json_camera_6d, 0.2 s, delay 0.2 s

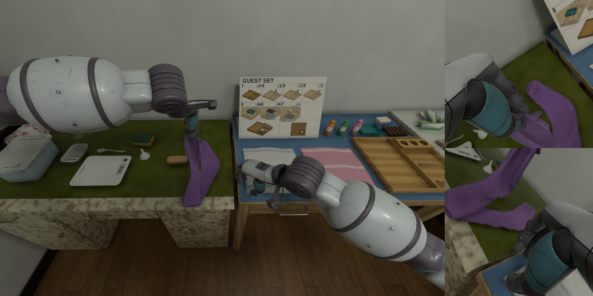R 95 140 661, -10 61 79, -61 -66 43, 40, tips 21 28 153, 30 88 154, 6 88 155. L -105 -44 626, 0 74 68, 4 68 -74, 0, tips 18 -47 153, 30 -62 155, 5 -63 155. Base. Head 0 46. Camera 1395, 0 -70 -72
{"right": {"position": [0.095, 0.140, 0.661], "rotation": [-0.784, 0.441, -0.437, -0.613, -0.662, 0.431], "gripper": 0.040, "thumb": [0.021, 0.028, 0.153], "index": [0.030, 0.088, 0.154], "middle": [0.006, 0.088, 0.155]}, "left": {"position": [-0.105, -0.044, 0.626], "rotation": [0.999, -0.023, 0.032, 0.039, 0.676, -0.736], "gripper": 0.000, "thumb": [0.018, -0.047, 0.153], "index": [0.030, -0.062, 0.155], "middle": [0.005, -0.063, 0.155]}, "base": [0.000, 0.000, 0.000], "head": [-0.002, 0.800]}

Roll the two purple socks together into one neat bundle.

{"right": {"position": [0.094, 0.140, 0.661], "rotation": [-0.784, 0.441, -0.437, -0.613, -0.663, 0.430], "gripper": 0.040, "thumb": [0.021, 0.028, 0.154], "index": [0.030, 0.088, 0.154], "middle": [0.006, 0.087, 0.154]}, "left": {"position": [-0.105, -0.046, 0.656], "rotation": [0.999, -0.032, 0.039, 0.050, 0.692, -0.720], "gripper": 0.000, "thumb": [0.026, -0.080, 0.139], "index": [0.028, -0.039, 0.144], "middle": [0.006, -0.051, 0.148]}, "base": [0.000, 0.000, 0.000], "head": [-0.001, 0.800]}
